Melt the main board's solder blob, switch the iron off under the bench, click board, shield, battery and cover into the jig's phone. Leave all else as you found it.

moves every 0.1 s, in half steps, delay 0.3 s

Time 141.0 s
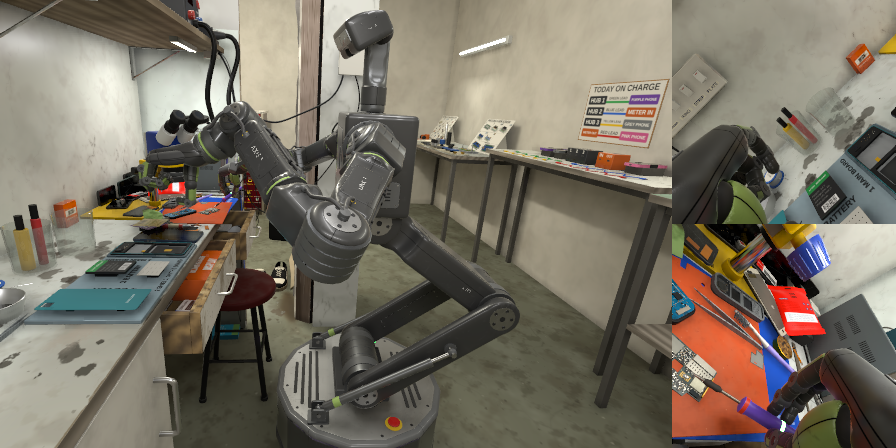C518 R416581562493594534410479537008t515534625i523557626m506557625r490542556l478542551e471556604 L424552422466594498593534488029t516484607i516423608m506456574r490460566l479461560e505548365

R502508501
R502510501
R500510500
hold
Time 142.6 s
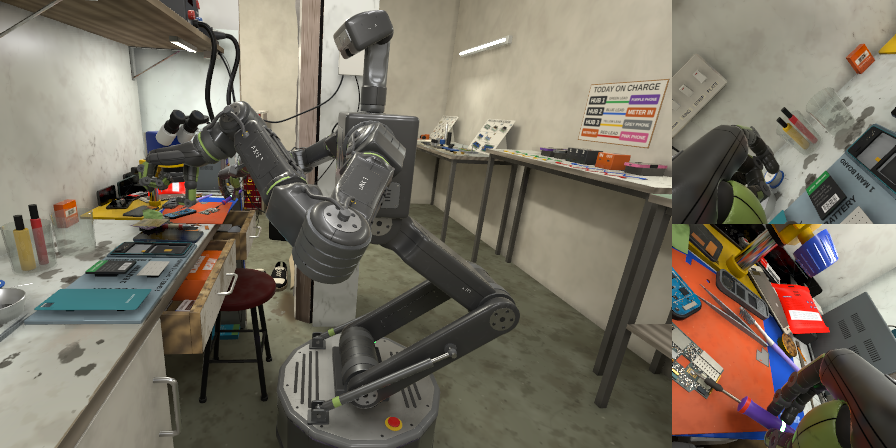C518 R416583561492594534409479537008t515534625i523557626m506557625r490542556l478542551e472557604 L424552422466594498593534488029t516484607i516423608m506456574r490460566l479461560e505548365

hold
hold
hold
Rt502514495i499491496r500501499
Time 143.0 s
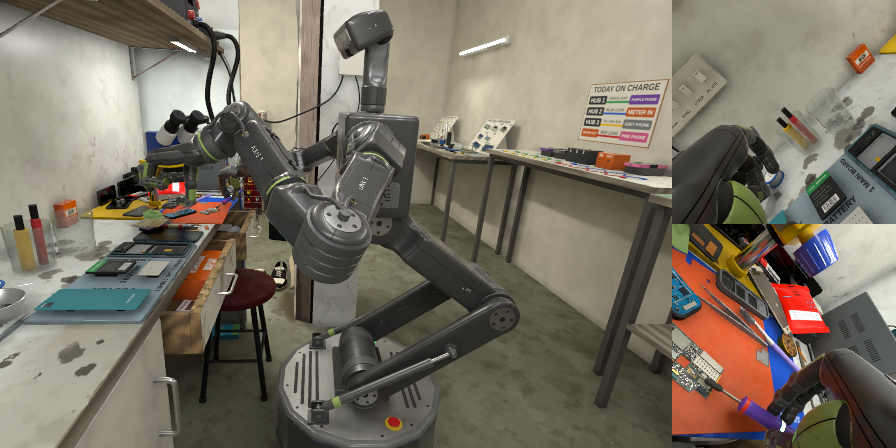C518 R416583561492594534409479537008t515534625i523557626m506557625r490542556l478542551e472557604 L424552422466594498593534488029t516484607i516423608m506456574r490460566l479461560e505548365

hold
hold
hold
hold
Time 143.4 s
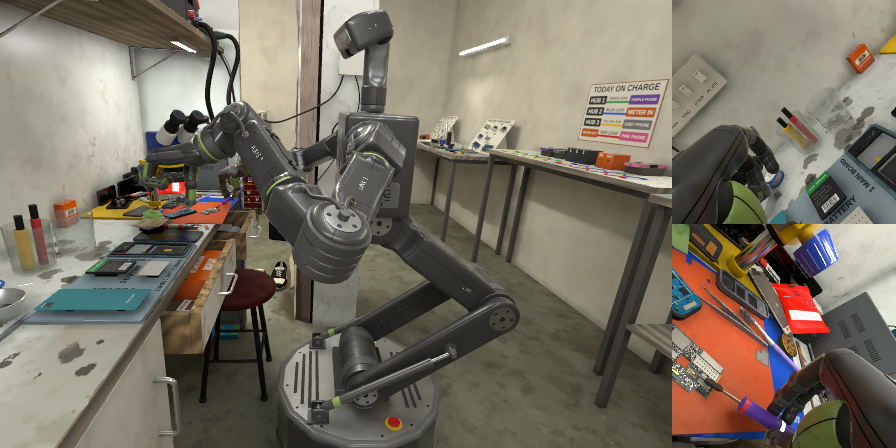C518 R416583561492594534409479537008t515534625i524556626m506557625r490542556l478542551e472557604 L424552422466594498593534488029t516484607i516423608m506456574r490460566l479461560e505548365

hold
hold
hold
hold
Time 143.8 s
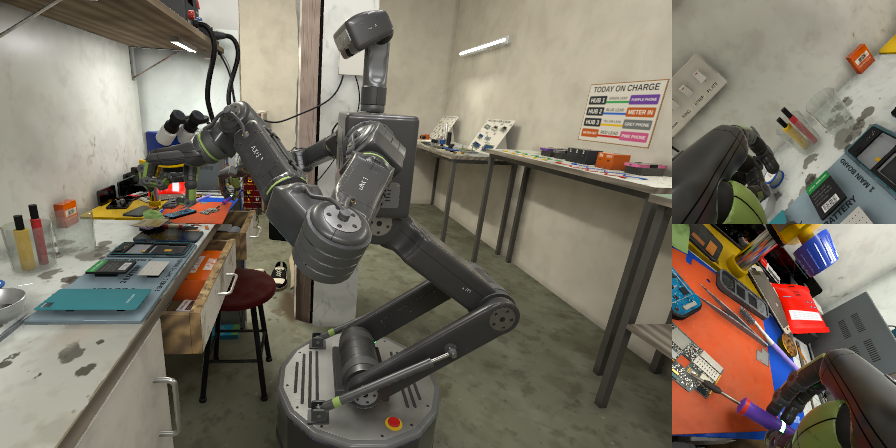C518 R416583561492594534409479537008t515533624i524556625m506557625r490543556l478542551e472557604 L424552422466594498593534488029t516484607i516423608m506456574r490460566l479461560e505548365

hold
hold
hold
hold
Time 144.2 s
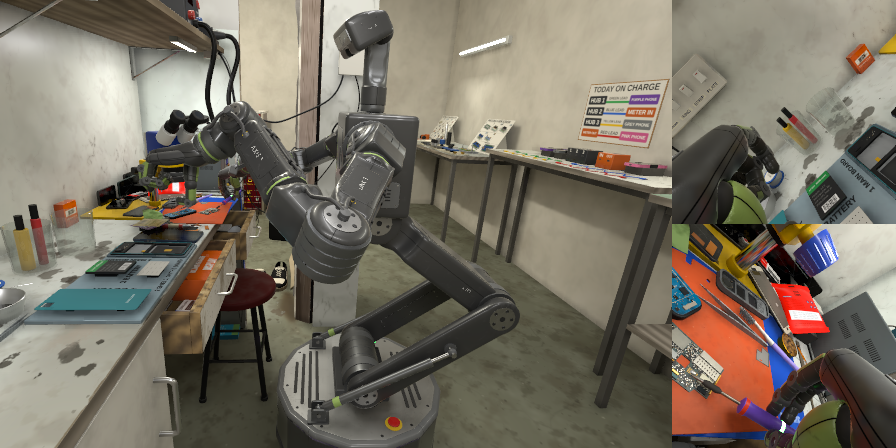C518 R416583561492594534409479537008t515533624i524556625m506557625r490543556l478542551e472557604 L424552422466594498593534488029t516484607i516423608m506456574r490460566l479461560e505548365

R499500504
R498500506
hold
Rt503515496
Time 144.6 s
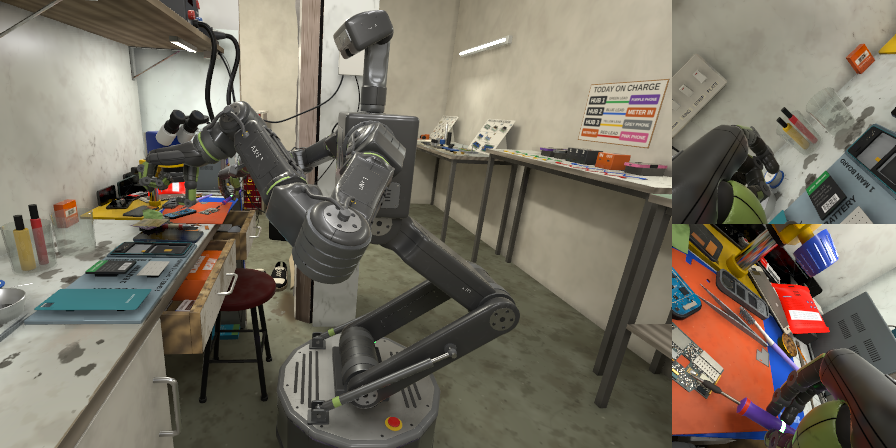C518 R416583561492594534409479537008t515533624i524556625m506557625r490543556l478542551e472557604 L424552422466594498593534488029t516484607i516423608m506456574r490460566l479461560e505548365

R500498500502500501500
hold
hold
hold
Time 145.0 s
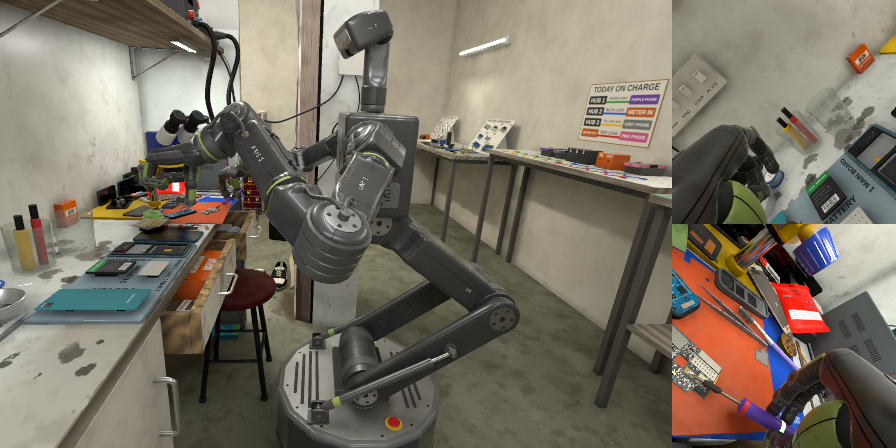C518 R416584562492594534409479537008t515533624i524556625m506557625r490543555l478542551e473557604 L424552422466594498593534488029t516484607i516423608m506456574r490460566l479461560e505548365

hold
hold
hold
hold
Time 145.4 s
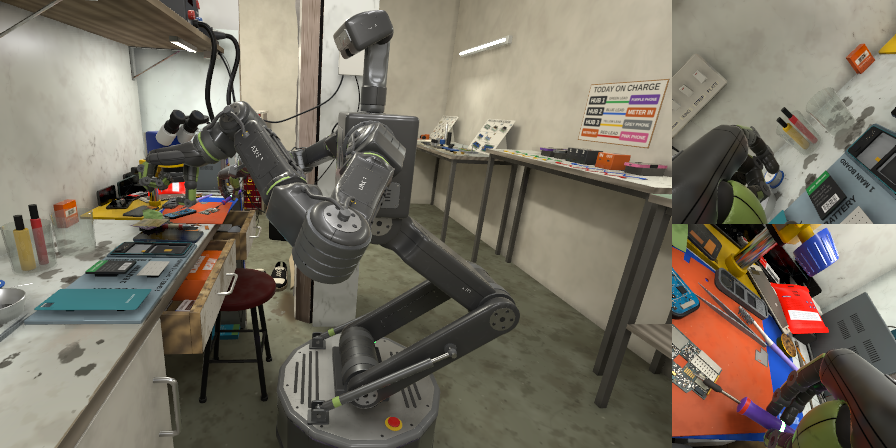C518 R416584562492593535410479537008t515533625i524556625m506557625r490543555l478542551e472557604 L424552422466594498593534488029t516484607i516423608m506456574r490460566l479461560e505548365

hold
R499484504496502501500
R494472507492504500500
R487480511484508498500
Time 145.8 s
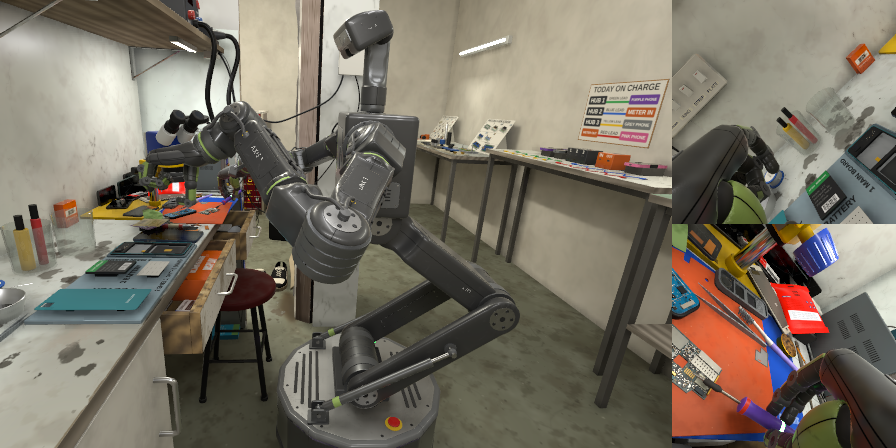C518 R416583562492593535410479537008t515533625i524556625m506557625r490543555l478542551e472557604 L424552422466594498593534488029t516484607i516423608m506456574r490460566l479461560e505548365

R479496515478510496500
R477504516476512497500
R477506516474512497500
R479506517474512497500
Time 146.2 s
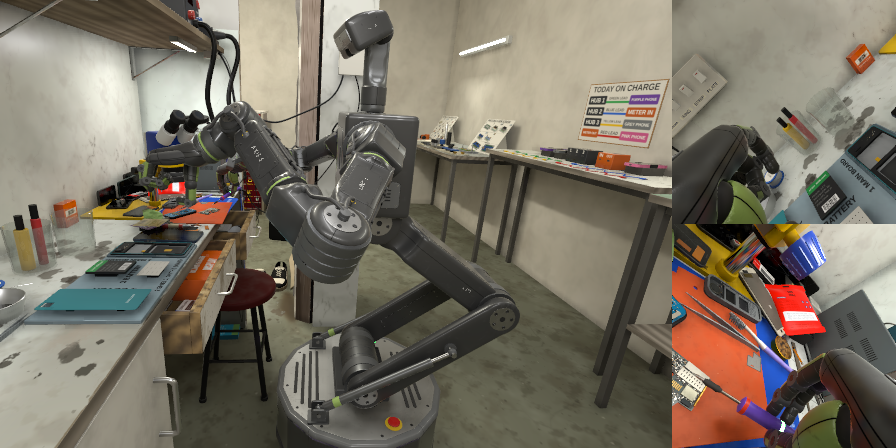C518 R414580563494595529411482541008t515533625i524556625m506557625r490543555l478542551e472556605 L424552422466594498593534488029t516484607i516423608m506456574r490460566l479461560e505548365

R479506517476512497500e511494512
R482514514480508498500
R487522509486506498500
R495526503492504500500
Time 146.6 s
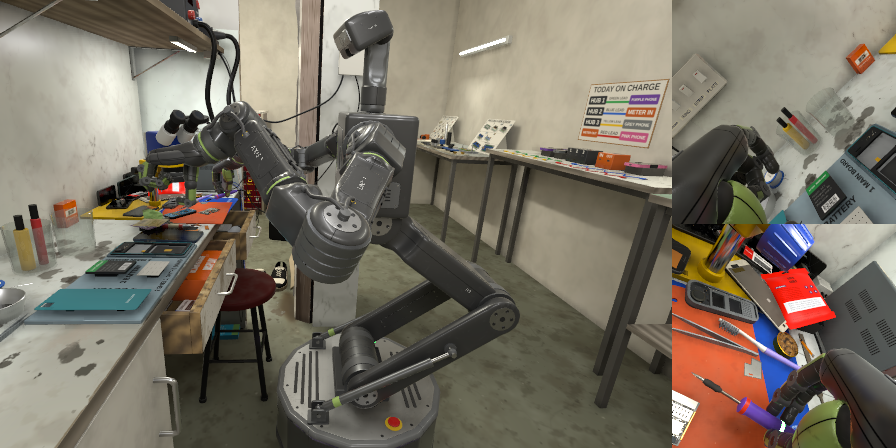C518 R409582566498599511415493552008t515533625i524556625m506557625r490543555l478542551e475556607 L424552422466594498593534488029t516484607i516423608m506456574r490460566l479461560e505548365

R500522500
R502512501
hold
hold
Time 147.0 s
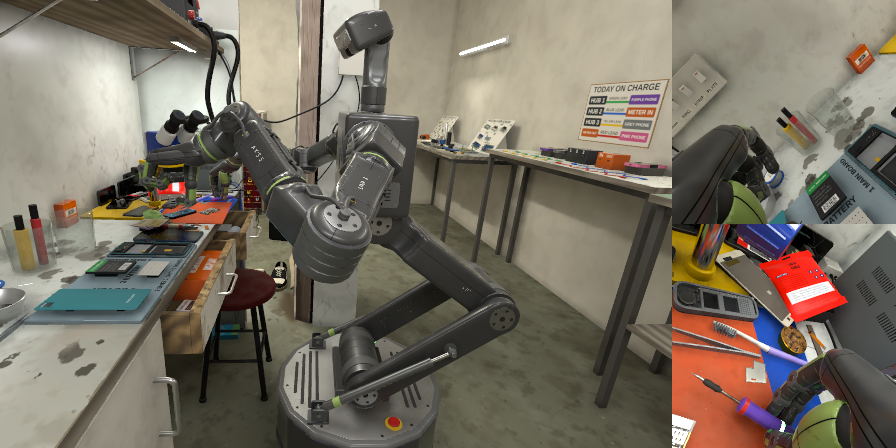C518 R406586567500600499417500556008t515533625i524556625m506557625r490543555l478542551e477556608 L424552422466594498593534488029t516484607i516423608m506456574r490460566l479461560e505548365

hold
hold
Rt501508498i499496499m500496498
Rt499500500i500499500m500499500
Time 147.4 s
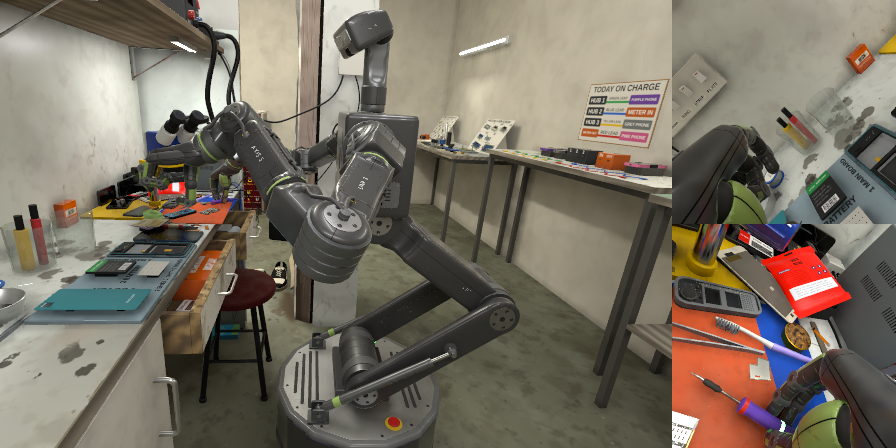C518 R406588567500600499418500557008t515533625i524556625m506557625r490543555l478542551e478557608 L424552422466594498593534488029t516484607i516423608m506456574r490460566l479461560e505548365

Rt500498500i500502500m500502500
Rt500496500i500504500m500504500
Rt500493500i500510500m500510500r500499502l500499501
Rt500495499m500508500r500498506l501497503
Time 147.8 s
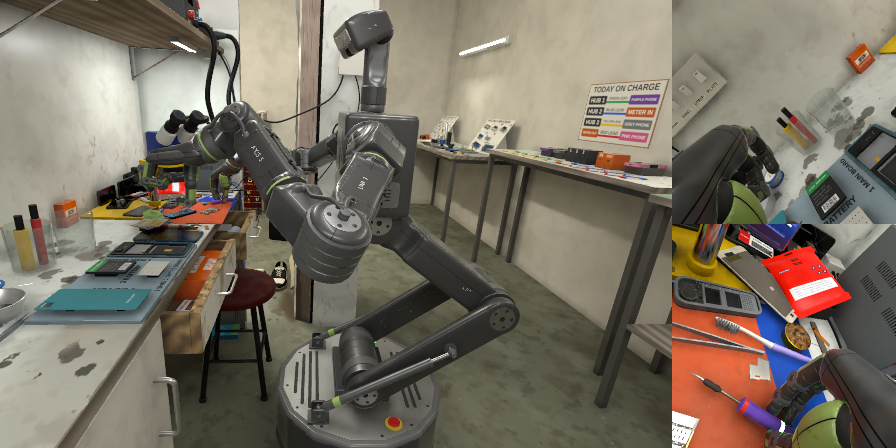C518 R406588567500600499417500556009t515532625i524557626m507557625r490543555l478542551e478557608 L424552422466594498593534488029t516484607i516423608m506456574r490460566l479461560e505548365

Rt500498499i499505500r500499504l500499504
Rt500501500r500499503l500499503
R500498500t500501500r500499505l500501504e500510494
Rl501499504e501530484
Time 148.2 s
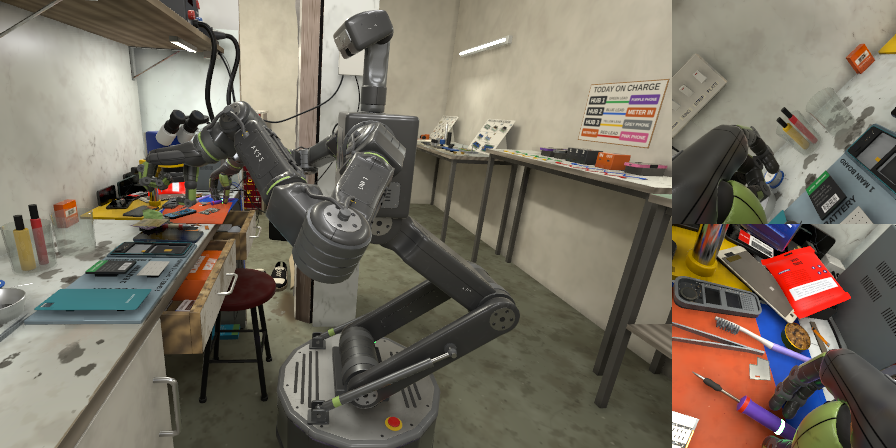C518 R406588567500600499417500556024t515526625i524565625m506565625r490541558l478540552e478557608 L424552422466594498593534488029t516484607i516423608m506456574r490460566l479461560e505548365

Rr500500504l501499504e503544476
Re504550472
Re505550468
Re504550464
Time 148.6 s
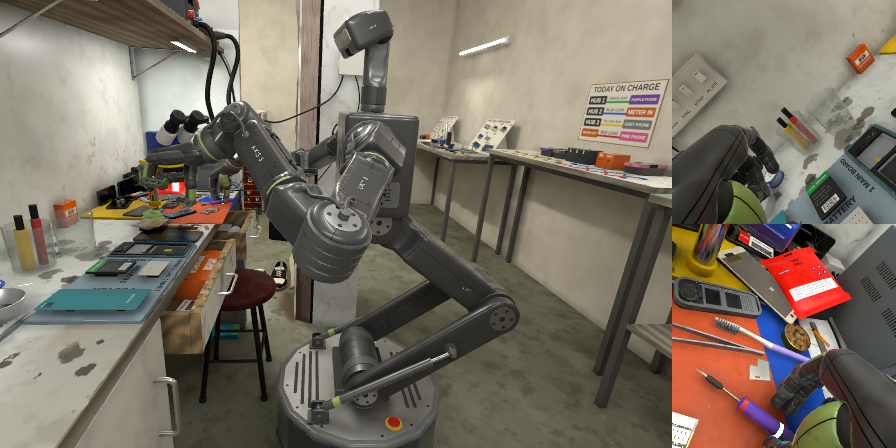C518 R406588567499600499417500556025t515527624i524566625m506567625r490540564l478540557e478560607 L424552422466594498593534488029t516484607i516423608m506456574r490460566l479461560e505548365

R501498502e503548459
R501494502e502538465
R503472503e491506487
R509456507501496504500
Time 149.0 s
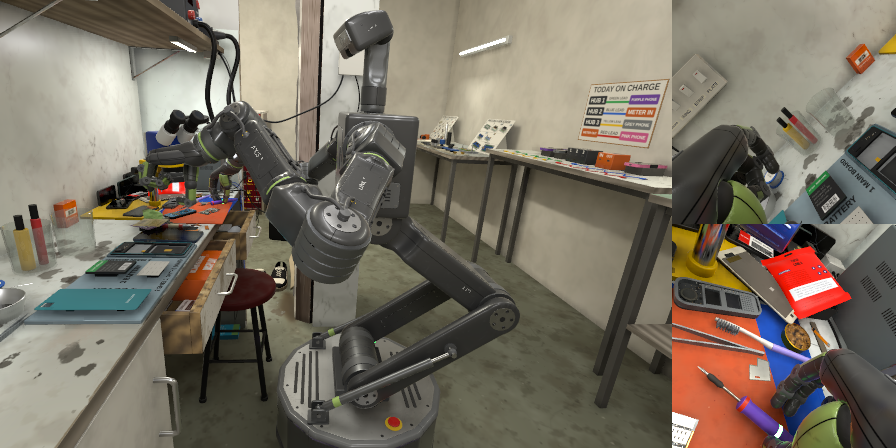C518 R406588567499600499417500556024t515527624i524566625m506567625r490540566l479539559e479571600 L424552422466594498593534488029t516484607i516423608m506456574r490460566l479461560e505548365

R525464522504488514500
R540482536507480521500
R548498543507476525500
R548506543507476525500e622490562
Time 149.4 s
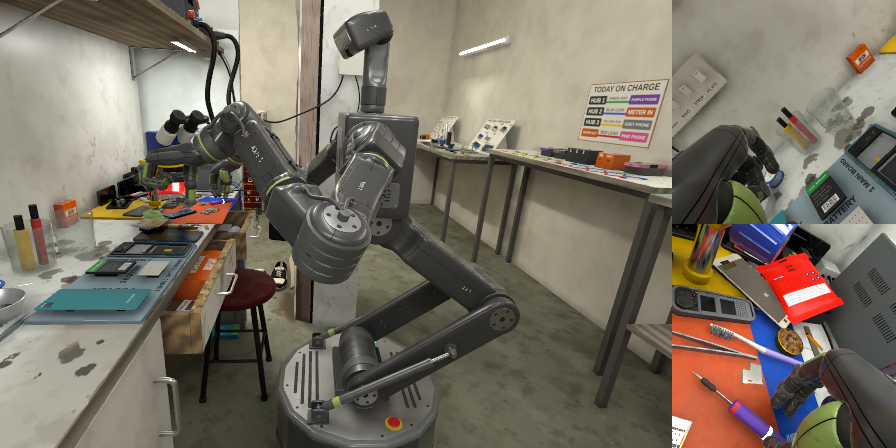C518 R407583568498600500417499555024t515527624i524566625m506567625r490540566l479539559e478574597 L424552422466594498593534488029t516484607i516423608m506456574r490460566l479461560e505548365

R543508539508478523500e618480552
R536508535507482521500e609460549
R535508531505482518500
R535508531505480518500
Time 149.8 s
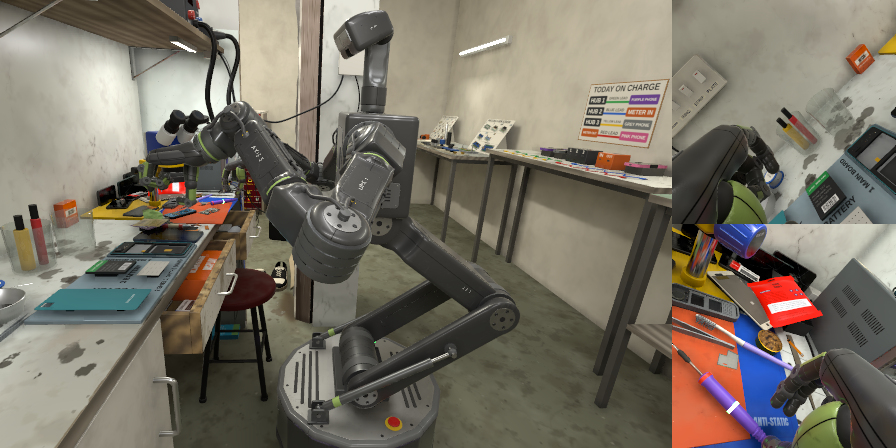C518 R417582577479598504410479538024t515527624i523566625m506567625r490540566l479539559e505570613 L424552423466594498593534488029t516484607i516423608m506456574r490460566l479461560e505548365

R535510531507482519500
R540510536509480521500
R544512542508476523500
R547514547509476526500
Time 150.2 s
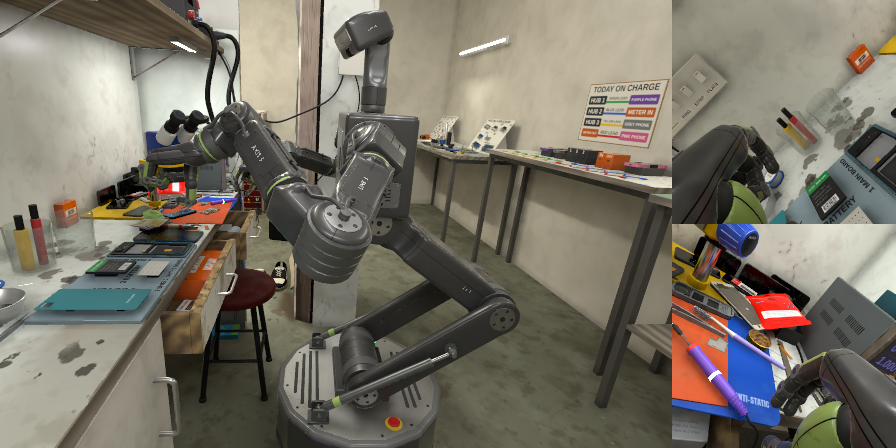C518 R423583583466594503409466524024t515527624i523566625m506567625r490540566l479539559e523565618 L424552422466594498593534488029t516484607i516423608m506456574r490460566l479461560e505548365

R547512547509476527500
R541520545509476527500
R532532542506476529500
R517554536501480532500
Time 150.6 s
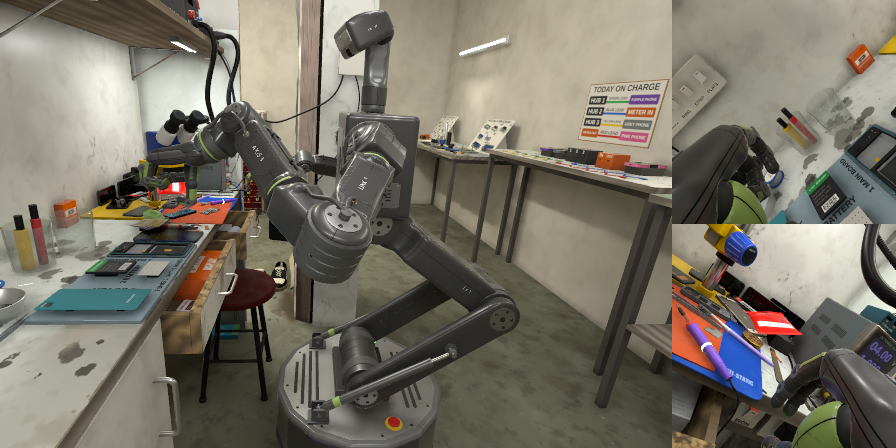C518 R431585591450586501414450507024t515527624i523566625m506567625r490540566l479539559e549565611 L424552422466594498593534488029t516484607i516423608m506456574r490460566l479461560e505548365

R500576529497484534500
R485594523495488534500
R475604516493490531500
R472604511492492529500
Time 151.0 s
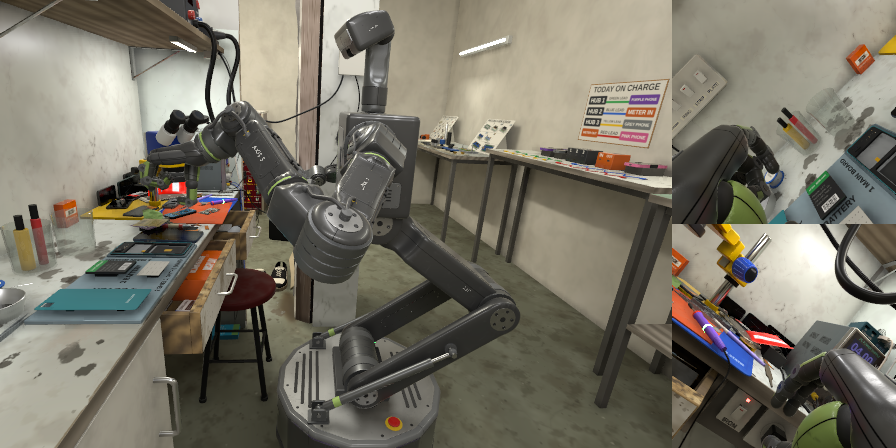C518 R438591600432573495427432490024t515527624i523566625m506567625r490540566l479539559e561556609 L424552422466594498593534488029t516484607i516423608m506456574r490460566l479461560e505548365

R471600508492494529500e424588468
R475584507493496523500e429576465
R482560505496496515500
R491532504498498508500
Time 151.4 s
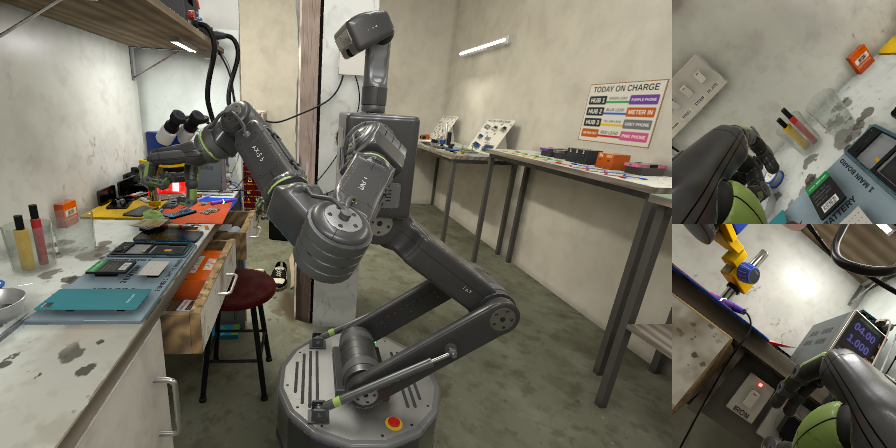C518 R434612604417554486447416489024t515527624i523566625m506567625r490540566l479539559e550571607 L424552423466594498593534488029t516484607i516423608m506456574r490460566l479461560e505548365

R496512501
hold
hold
hold
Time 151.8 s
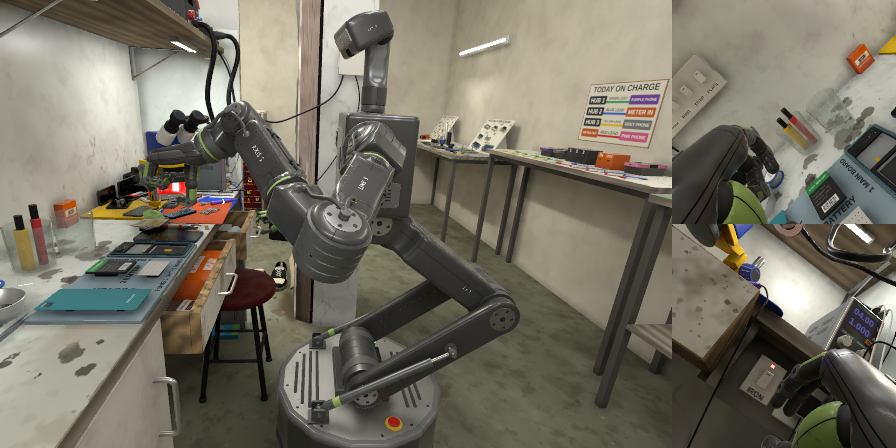C518 R430626606411542482459409491024t515527624i523566625m506567625r490540566l479539559e537583601 L424552423466594498593534488029t516484607i516423608m506456574r490460566l479461560e505548365

Rt506503500i501506501m500501500
Rt531517496i502523501m500514504r499499508l500500502
Rt548536483i503551491m500548502r497512538l499501517
Rt543551467i502561478m499565491r493557553l491524541
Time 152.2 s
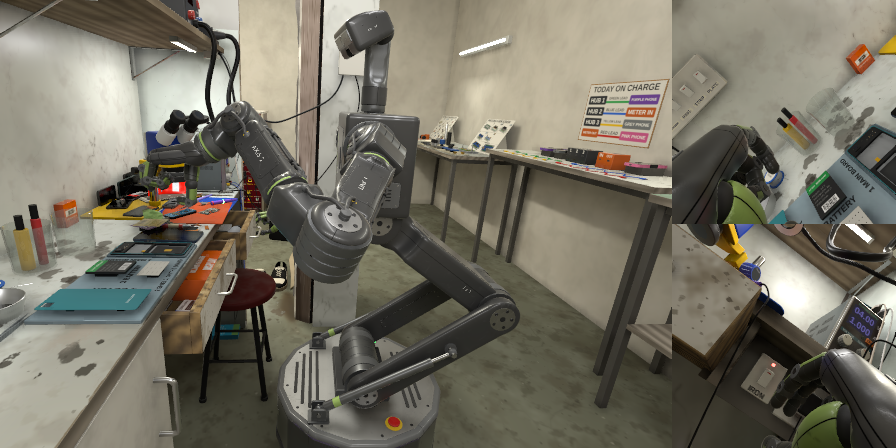C518 R430626606411542482459409491025t515527624i524566626m506567625r490540566l479539559e537583601 L424552422466594498593534488029t516484607i516423608m506456574r490460566l479461560e505548365

Rt515556457i501549472m498566472r493599524l482568533
Rt493542466i500526480r495588491l480578506
Rt489522483i500507493m499511492r500537485l489547491
Rt495507495i500498502m499499501r500508493
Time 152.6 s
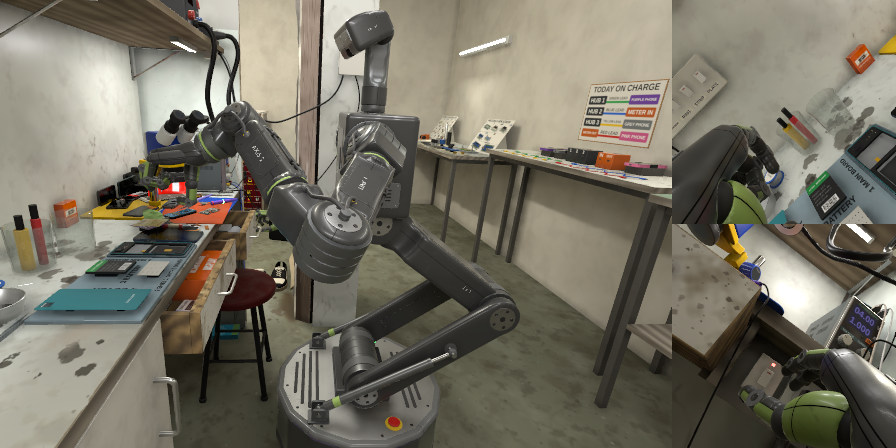C518 R430626606411542482459409491040t564560609i527617618m506613628r487555608l478542582e537583601 L424552422466594498593534488029t516484607i516423608m506456574r490460566l479461560e505548365

Rt497496507i501491508m500470519r501489508l500501500
Rt491488514i502480516m500417511r503444515l503480510
Rt482483516i502476517m501398470r506406486l513437502
Rt475484511m501429442r506419446l517426469
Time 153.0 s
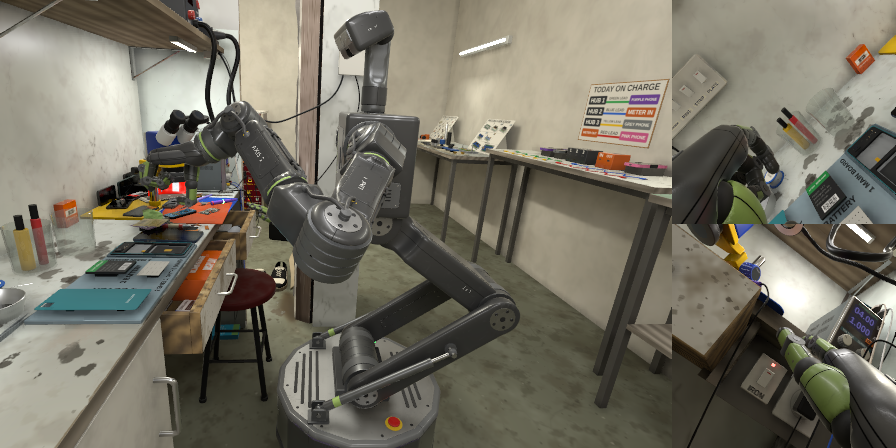C518 R430626606411542482459409491028t560601576i527640601m505648608r483636605l460614593e537583601 L424552422466594498593534488029t516484607i516423608m506456574r490460566l479461560e505548365

Rt479492505i501492504r503462442l512450453
Ri500496502l507488462
Ri500496502m500500493
Rt501492497m500501495r500501497l501502495
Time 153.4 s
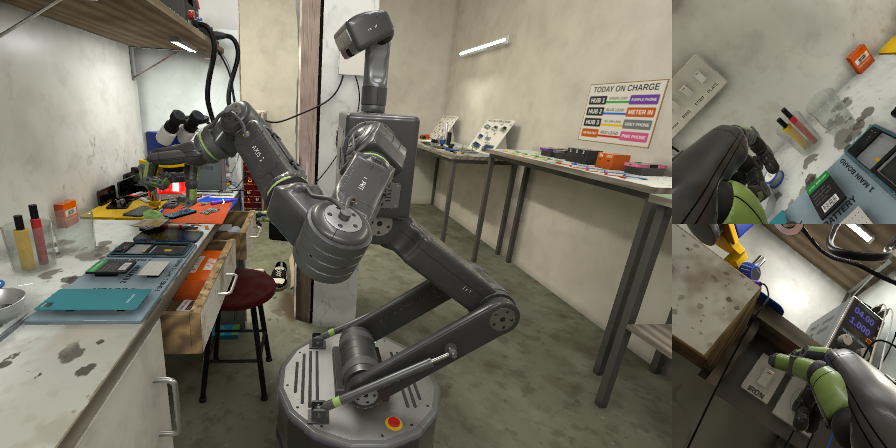C518 R430626606411542482459409491000t547585595i529616619m505541587r489542591l471550593e537583601 L424552422466594498593534488029t516484607i516423608m506456574r490460566l479461560e505548365

R488500499t500497498
R470500496t500497500i500499500l500500499
R450500494498498499500
R434500492t500499501
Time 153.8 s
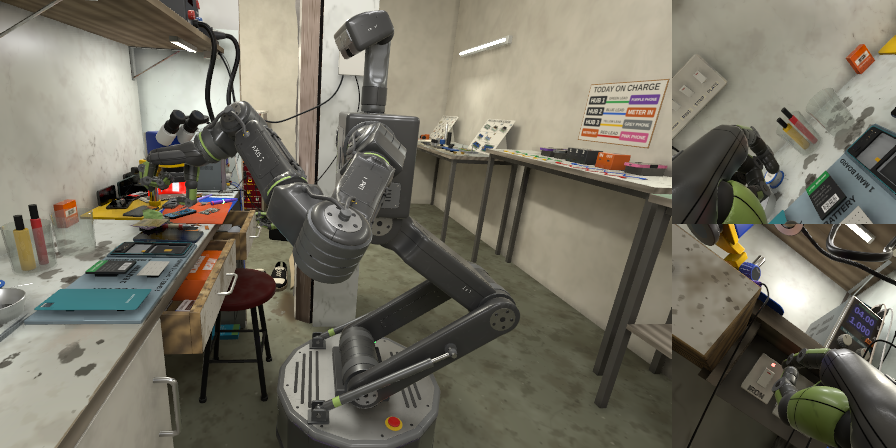C518 R430626606411542482459409491000t533581595i529611621m506540566r490537559l478538555e537583601 L424552422466594498593534488029t516484607i516423608m506456574r490460566l479461560e505548365

R427500492
R430500491
R440500491500500500500
R456500494
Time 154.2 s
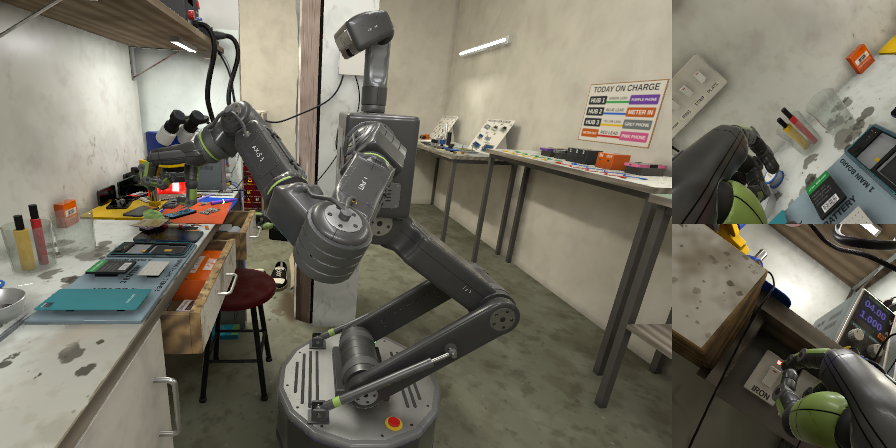C518 R420626605411542481459409491000t533578595i529609622m506540564r490538559l478538554e529586600 L424552422466594498593534488029t516484607i516423608m506456574r490460566l479461560e505548365

R470500496
R480498498
R486498498
Ri499500500
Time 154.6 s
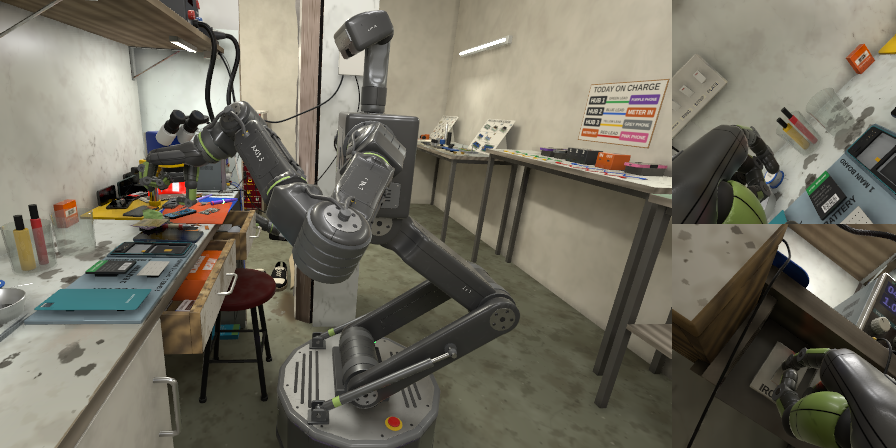C518 R407626603411542481459409492000t533578595i529610622m506540564r490538559l478538554e517588598 L424552422466594498593534488029t516484607i516423608m506456574r490460566l479461560e505548365

R502500501
R520498502
R548498505
R574500509
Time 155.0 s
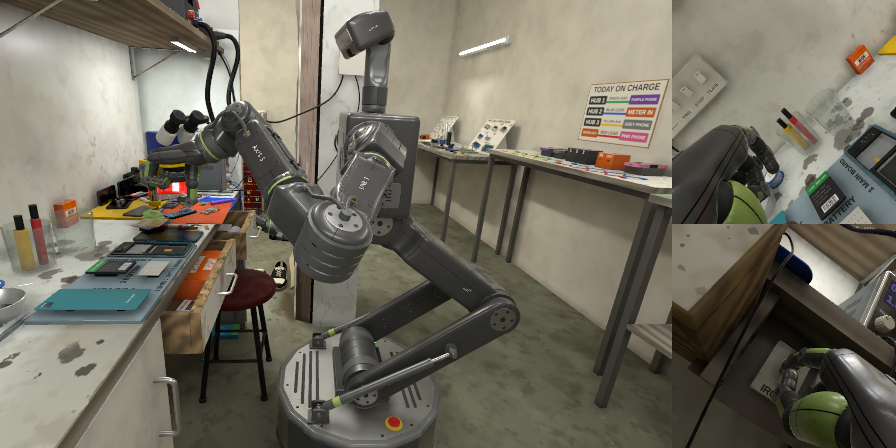C518 R406626603411541481460409492000t533578595i530610621m506540564r490538559l478538554e515589597 L424552423466594498593534488029t516484607i516423608m506456574r490460566l479461560e505548365

R583500509
R579500508
R563498505
R543500504
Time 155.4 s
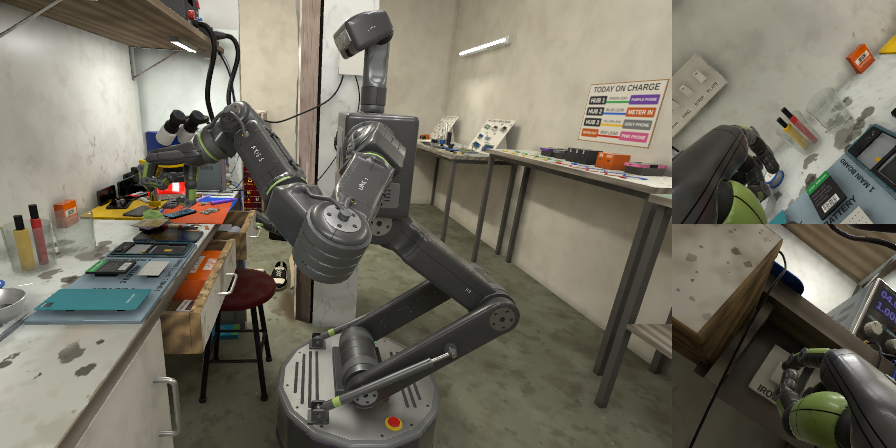C518 R417626604411542481459409491000t533578595i529610621m506540564r490538559l478538554e528586600 L424552422466594498593534488029t516484607i516423608m506456574r490460566l479461560e505548365

R522500502
R508500500
hold
hold
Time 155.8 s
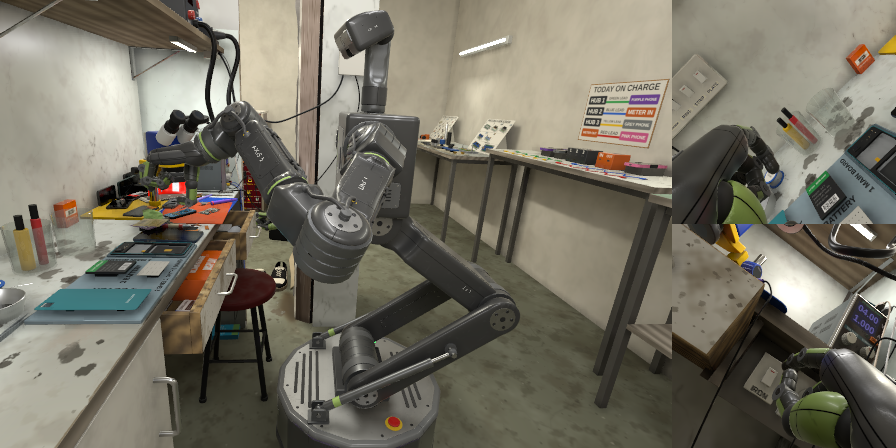C518 R429626605411542481459409491000t533578595i529610621m506540564r490538559l478538554e536584601 L424552422466594498593534488029t516484607i516423608m506456574r490460566l479461560e505548365

hold
hold
hold
R498500499
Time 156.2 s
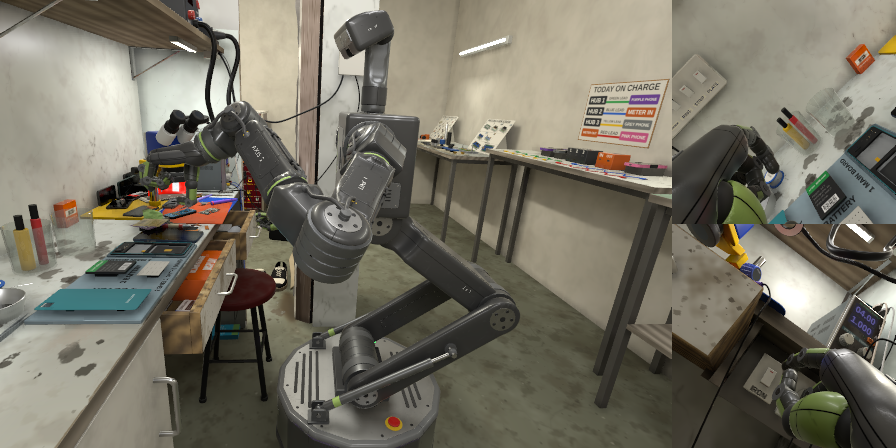C518 R430626605411542481459409491000t533578595i529610621m506540564r490538559l478538554e536584601 L424552422466594498593534488029t516484607i516423608m506456574r490460566l479461560e505548365

hold
hold
R502498499 L499500504
R515490498502502494500 L495506524
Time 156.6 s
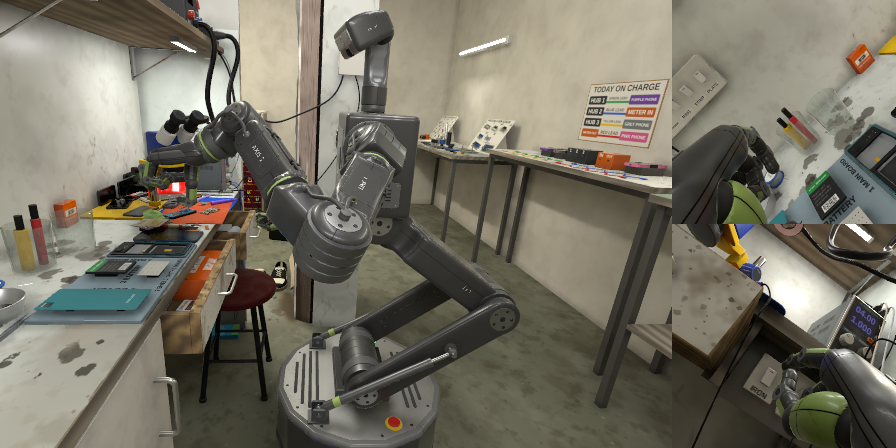C518 R430626605411542481459409491000t533578595i529610621m506540564r490538559l478538554e536584601 L424552422466594498593534488029t516484607i516423608m506456574r490460566l479461560e505548365

R530482498501504488500 L493514548500502500500
R538476496502502484500 L490520572499504498500
R543474496504502485500 L487524590
R543476494504502485500 L486528602499502498500
